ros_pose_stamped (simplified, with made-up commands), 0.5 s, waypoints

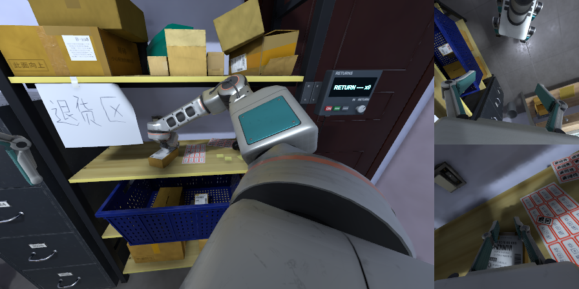R 683 -617 54, 43 -63 -64, -89 -40 -21, 40. L 418 -19 284, 0 0 -100, 0 100 0, 144. Camera 93 -80 433, 43 -78 -45, -88 -48 0
right_pose: {position: {x: 0.6831, y: -0.6170, z: 0.0541}, orientation: {x: 0.735, y: -0.528, z: 0.400, w: 0.145}}
right_gripper: {position: 0.0396}
left_pose: {position: {x: 0.4183, y: -0.0188, z: 0.2837}, orientation: {x: 0.001, y: -1.000, z: 0.001, w: 0.000}}
left_gripper: {position: 0.1440}

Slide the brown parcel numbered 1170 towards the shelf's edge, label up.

right_pose: {position: {x: 0.6807, y: -0.5917, z: 0.0621}, orientation: {x: 0.738, y: -0.525, z: 0.399, w: 0.143}}
left_pose: {position: {x: 0.4186, y: -0.0187, z: 0.2835}, orientation: {x: 0.001, y: -1.000, z: 0.001, w: 0.000}}
